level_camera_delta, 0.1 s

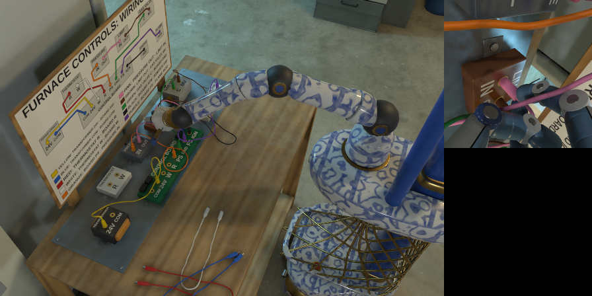R -245 1173 1095, -50 66 56, -44 -75 49, 16, tips 0 29 102, 7 3 142, -9 7 145. Base. Camera 2071, 1 77 63, 100 -1 0

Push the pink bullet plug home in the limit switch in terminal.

R498503500499500499505t500500500i480494486m521490486 B500500500
